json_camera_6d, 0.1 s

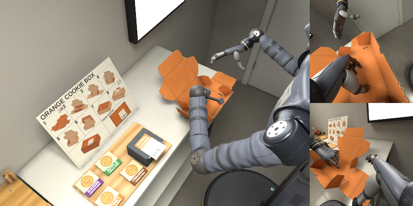R 378 -182 1460, -21 97 13, -95 -23 22, 96, tips 15 -36 107, 21 129 107, 3 129 109, -12 128 107, -31 123 86. L 245 11 1398, 3 63 78, -41 71 -57, 38, tips 15 -10 125, 15 -83 126, 6 -43 74, -9 -40 66, -21 -39 60. Base. Camera 1962, -2 -63 -78
{"right": {"position": [0.378, -0.182, 1.460], "rotation": [-0.243, 0.079, -0.967, -0.947, -0.234, 0.219], "gripper": 0.096, "thumb": [0.015, -0.036, 0.107], "index": [0.021, 0.129, 0.107], "middle": [0.003, 0.129, 0.109], "ring": [-0.012, 0.128, 0.107], "little": [-0.031, 0.123, 0.086]}, "left": {"position": [0.245, 0.011, 1.398], "rotation": [0.912, 0.303, -0.277, -0.410, 0.714, -0.568], "gripper": 0.038, "thumb": [0.015, -0.010, 0.125], "index": [0.015, -0.083, 0.126], "middle": [0.006, -0.043, 0.074], "ring": [-0.009, -0.040, 0.066], "little": [-0.021, -0.039, 0.060]}, "base": [0.000, 0.000, 0.000]}

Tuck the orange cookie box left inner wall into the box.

{"right": {"position": [0.364, -0.176, 1.468], "rotation": [-0.224, -0.019, -0.974, -0.943, -0.248, 0.221], "gripper": 0.096, "thumb": [0.015, -0.037, 0.106], "index": [0.021, 0.130, 0.107], "middle": [0.004, 0.130, 0.108], "ring": [-0.012, 0.131, 0.105], "little": [-0.031, 0.125, 0.083]}, "left": {"position": [0.245, 0.020, 1.408], "rotation": [0.912, 0.299, -0.280, -0.409, 0.714, -0.568], "gripper": 0.023, "thumb": [0.016, -0.023, 0.124], "index": [0.015, -0.082, 0.126], "middle": [0.006, -0.043, 0.074], "ring": [-0.010, -0.040, 0.065], "little": [-0.021, -0.039, 0.059]}, "base": [0.000, 0.000, 0.000]}
